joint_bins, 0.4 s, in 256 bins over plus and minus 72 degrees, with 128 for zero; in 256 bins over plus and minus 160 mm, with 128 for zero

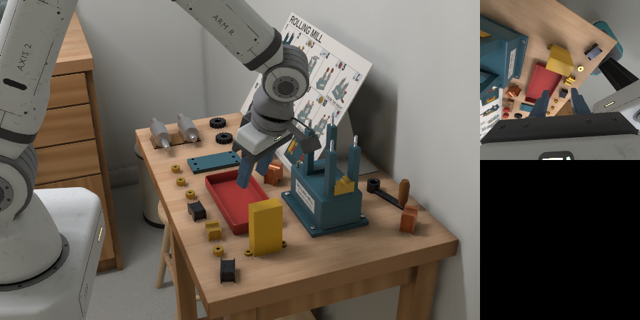R joints -8 20 117 20 55 39, 458 118 1003, -22 25 -94, -69 -72 -2, 43. Torso joints 528. Base. Camera 396 -794 1551, 4 87 -49, 100 -6 -3

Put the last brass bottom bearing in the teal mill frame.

134 122 158 164 104 131 100 128 128 128 128
